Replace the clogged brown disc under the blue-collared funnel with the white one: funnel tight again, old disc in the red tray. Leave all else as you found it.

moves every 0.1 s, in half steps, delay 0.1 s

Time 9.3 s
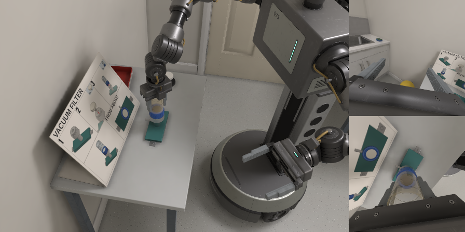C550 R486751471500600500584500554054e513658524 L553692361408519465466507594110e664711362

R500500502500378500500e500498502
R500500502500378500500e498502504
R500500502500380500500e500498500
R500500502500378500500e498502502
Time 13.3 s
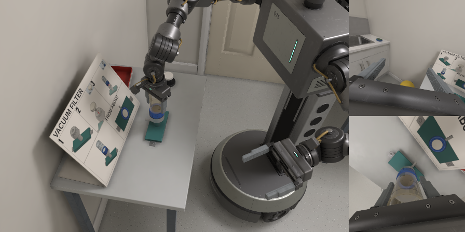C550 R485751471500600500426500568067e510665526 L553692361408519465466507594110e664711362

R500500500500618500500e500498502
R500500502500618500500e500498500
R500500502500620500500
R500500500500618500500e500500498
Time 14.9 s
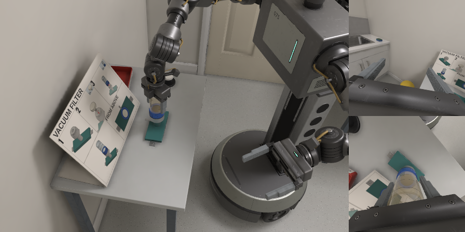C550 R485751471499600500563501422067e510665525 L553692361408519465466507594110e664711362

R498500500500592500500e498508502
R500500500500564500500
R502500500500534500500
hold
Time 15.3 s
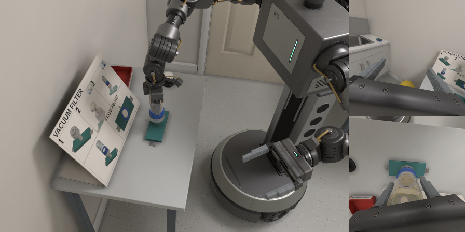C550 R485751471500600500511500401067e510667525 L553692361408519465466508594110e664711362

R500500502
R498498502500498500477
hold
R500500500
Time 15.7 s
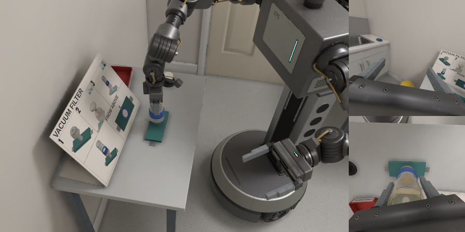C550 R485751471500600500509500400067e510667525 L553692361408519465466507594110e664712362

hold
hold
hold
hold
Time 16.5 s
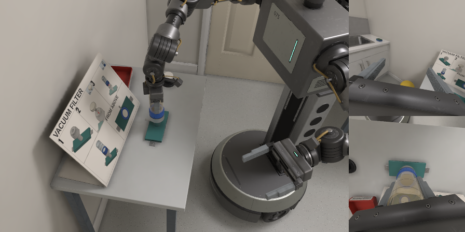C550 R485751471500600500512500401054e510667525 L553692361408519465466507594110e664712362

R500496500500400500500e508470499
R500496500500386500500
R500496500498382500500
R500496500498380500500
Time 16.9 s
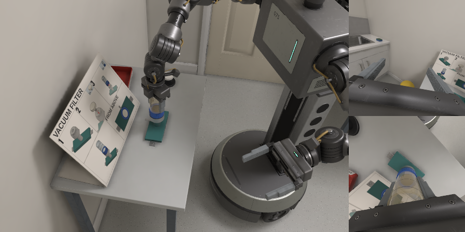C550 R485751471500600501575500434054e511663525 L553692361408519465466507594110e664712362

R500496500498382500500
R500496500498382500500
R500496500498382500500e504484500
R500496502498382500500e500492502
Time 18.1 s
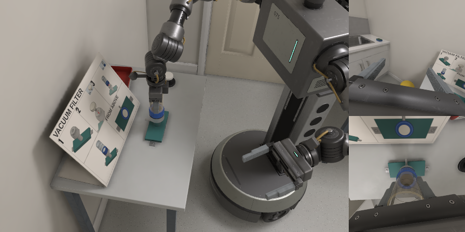C550 R485750471499600500491500600054e513657524 L553692361408519465466507594110e664711362

R498496500500380498500e500502502
R498496500500382498500
R498496500500382498500e502498498
R498496500500382498500e502498498
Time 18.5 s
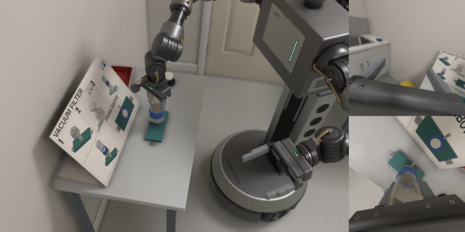C550 R485750471500600500429500570054e513657524 L553692361408519465466507594110e664711362

R498496500500382498500e500502498
R498496500500382500500e500502498
R498496500500382500500e502500496
R498496500500382500500e502498496
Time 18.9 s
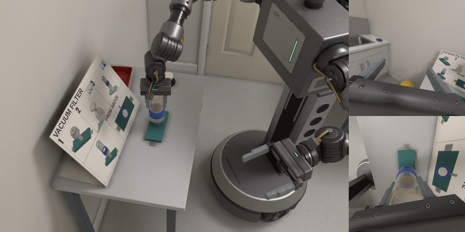C550 R485750472500600500401500488054e513657525 L553692361408519465466508594110e664712362

R500496500500382500500e502498496
R500496500500382500500
R500496500500382500500
R500496500500382500500
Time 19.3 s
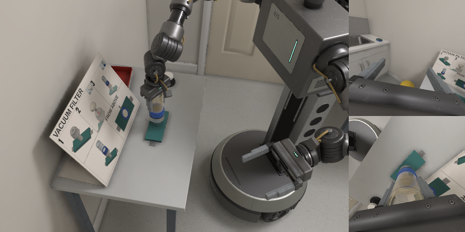C550 R485750471500600500438500421054e513656524 L553692361408519465466507594110e664712362

R500496500500386500500
R500496500500410500500
R500496500500440500500
R500496500500470500500
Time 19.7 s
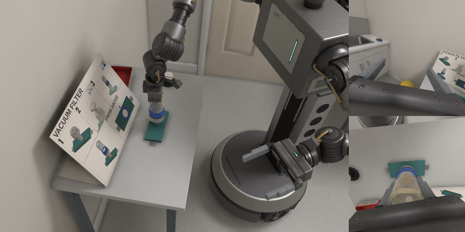C550 R485750471500600500502500400054e516652522 L553692361408519465466507594110e664711362

R502496500
R502492500
R500486500500500500500
R500480502
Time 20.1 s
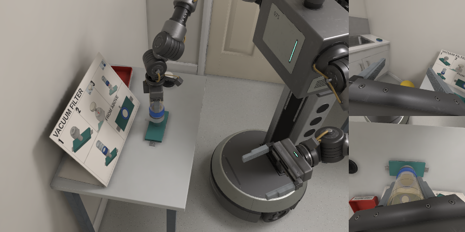C550 R485749471500600500510500401054e517651521 L553692361408519465466507594110e664711362

R500476502
R500470500
R500470500
R500476500
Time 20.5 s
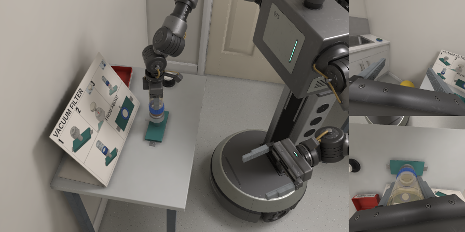C550 R485744471500600500511500401054e518648522 L553692361408519465466507594110e664711362

R500482500
R500488500
hold
hold
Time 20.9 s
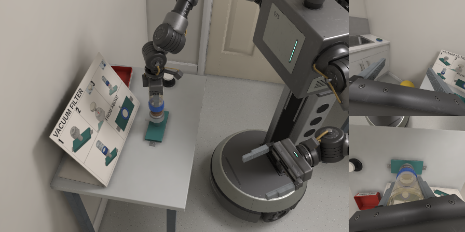C550 R485741471500600500511500401054e519645522 L553692361408519465466507594110e664711362

hold
R512498501500508500500
R526498503500516500500
R546498503500526500500
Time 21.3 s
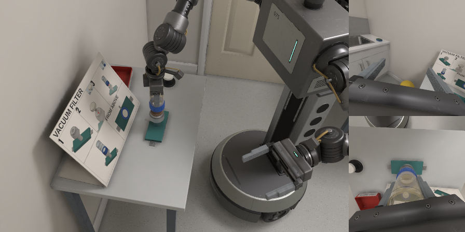C550 R486741471500600500507500400054e519645523 L553692361408519465466507594110e664711362

R560498502500532500500
R566500501500538500500
R566502501500540500500
R560508500500542498500
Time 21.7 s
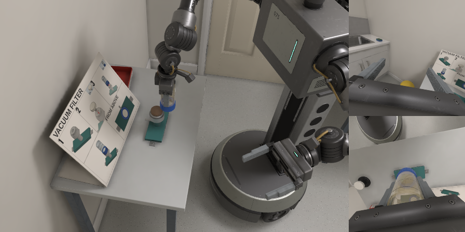C550 R498741471500600500485500401054e518642526 L553692361408519465466507594110e664711362

R554516502500542498500
R542524502500542500500
R534532502500542500500
R526540501500542500500
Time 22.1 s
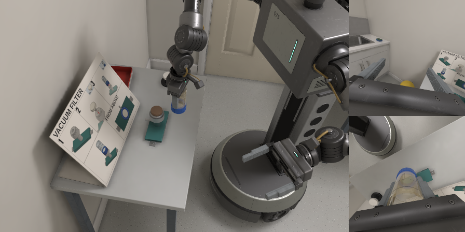C550 R507744472500600500458500409054e517644527 L553692361408519465466507594110e664711362

R518546502500540500500
R512552501500540500500
R506554501500542500500
R502558500500542500500
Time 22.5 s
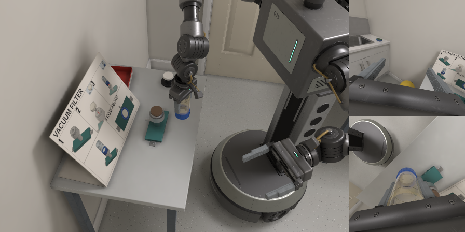C550 R511754472500600500435500424054e514651526 L553692361408519465466507594110e664711362

R500558500500542500500
R500558500500540500500
R500552500500536500500
R500544502500528500500
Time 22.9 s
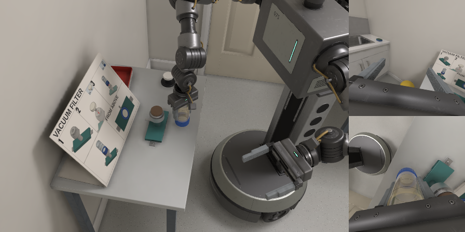C550 R511765472500600500416501446054e512661525 L553692361408519465466507594110e664711362

R500534502500520500500
R500528502
R500522500
R500512500
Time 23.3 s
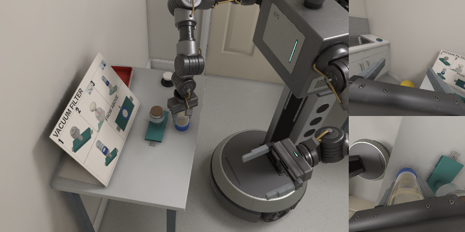C550 R511772472500600500410501456054e510668524 L553692361408519465466508594110e664711362

hold
R500502500
R500502500500500500500
hold
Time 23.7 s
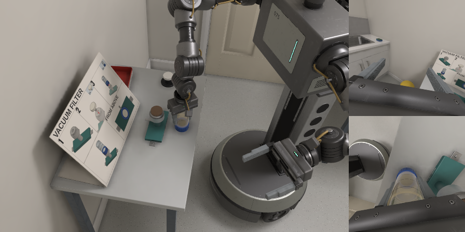C550 R511773472500600500410500456054e510669524 L553692361408519465466507594110e664711362

hold
R500502500500500500522
hold
hold
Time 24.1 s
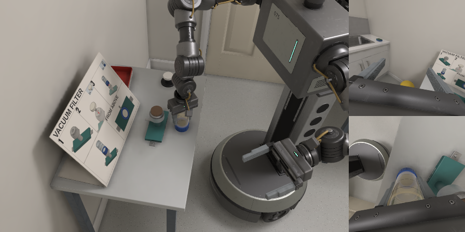C550 R511773472500600500410500456054e510669524 L553692361408518465466507594110e664711362

hold
hold
hold
hold
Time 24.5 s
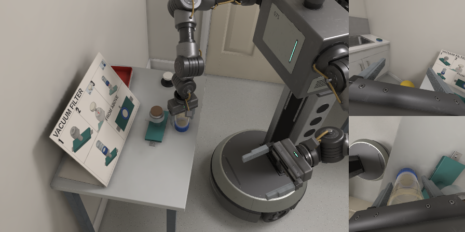C550 R511773472500600500410500456076e510670524 L553692361408519465466507594110e664711362

hold
R500480500500510500500
R500458500500520500500
R500428500500534500500
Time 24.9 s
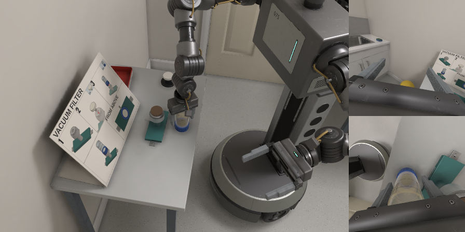C550 R511771471500600500409500459076e510669524 L553692361408519465466507594110e664711362

R500412502500544500500
R498404502500548500500
R494414501500546500496
R484438500496546504500
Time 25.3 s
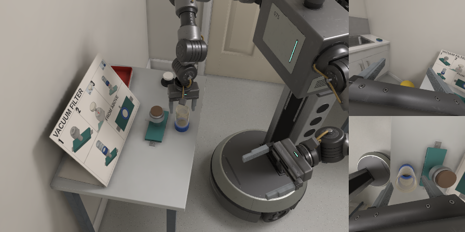C550 R510754472500600500401500487076e510660528 L553692361408518465466507594110e664711362

R468462503491550507500
R451486503485554512500
R439500504478556514500
R435506503476556514500
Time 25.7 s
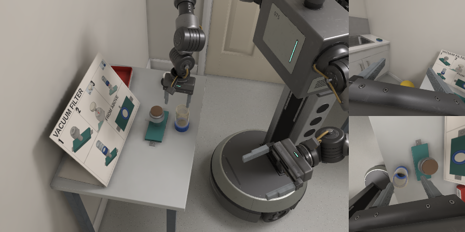C550 R505747472494600495401495516072e509656533 L553692361408518465466507594110e664711362

R433506505475556511500
R438510501473554511500
R444518500473550509500
R456528497477540506500
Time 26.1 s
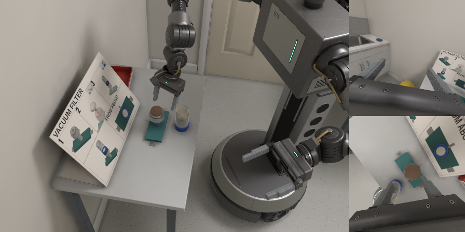C550 R491749472480596481418494557072e504660542 L553692361408519465466507594110e664711362

R470536495484530502500
R483536494490520501500
R490528495494514501500
R496518498
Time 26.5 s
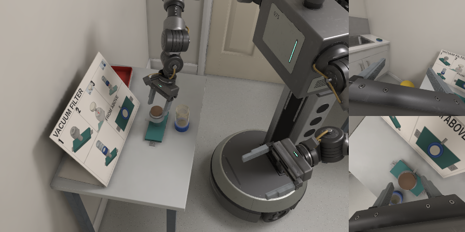C550 R485756472474594476430500572072e502668545 L553692361408519465466507594110e664711362

hold
R500502500
hold
hold
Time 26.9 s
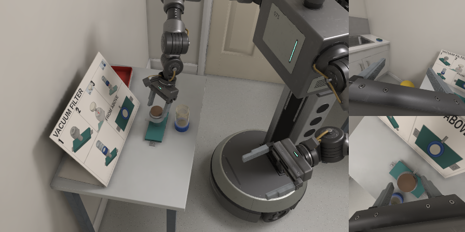C550 R485757471473593476432500573072e501670545 L553692361408519465466508594110e664711362

R502500500500500500464
hold
hold
hold
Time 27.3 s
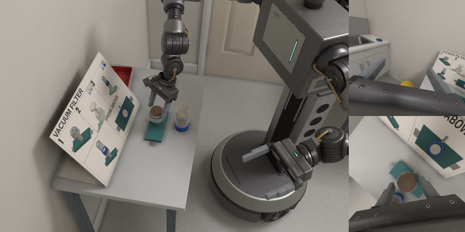C550 R485757471473593476432500573058e502670545 L553692361408519465466507594110e664711362

hold
hold
hold
hold
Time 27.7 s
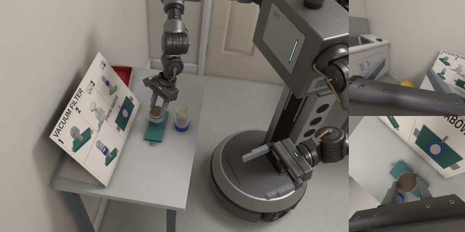C550 R485757471473593476432500573045e502670545 L553692361408519465466507594110e664711362

R500482500
R498464502
R498444504
R495438508500502500500
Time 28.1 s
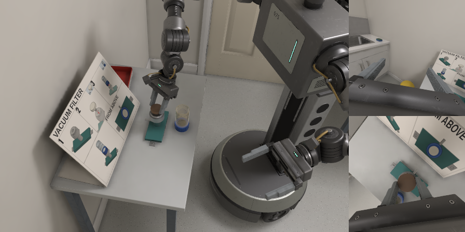C550 R485753471474593476432500573045e502668545 L553692361408519465466507594110e664711362

R486448523500506500500
R474466541500512500500e498470534
R457486568500518498500
R445494585500522498500
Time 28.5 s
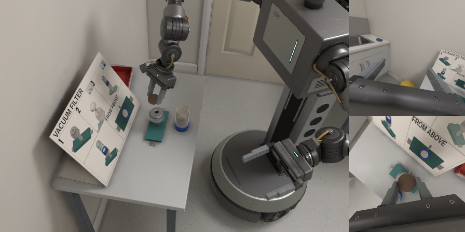C550 R482744477472593477436500577045e502661550 L553692361408519465466507594110e664712362

R440500594500524498500
R438502596502526500500
R440508596502526500500
R440514596500526500500
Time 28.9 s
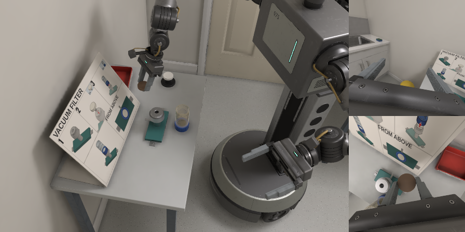C550 R470744495470594482449500586045e500661563 L553692361408519465466508594110e664711362

R440520596500524500500
R438524596500524502500e498514558
R440530594500524502500e500516556
R442534590500524502500e501520550
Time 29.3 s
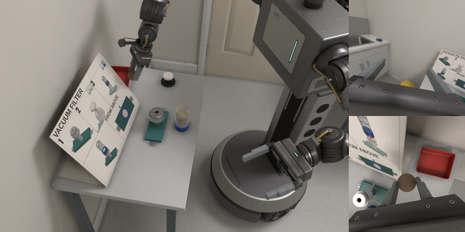C550 R458749514467594487464500593045e499664576 L553692361408519465466508594110e664712362

R442538590500522502500
R442542588500520502500
R452546577500514502500
R461546562
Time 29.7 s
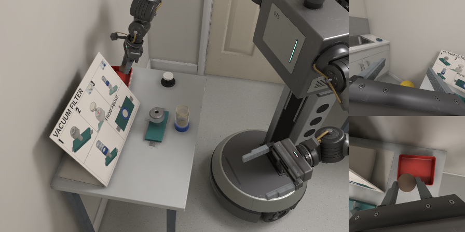C550 R447756531465593492478500598045e499669586 L553692361408519465466507594110e664712362

R473538543
R483524526
R493510511
R498502504
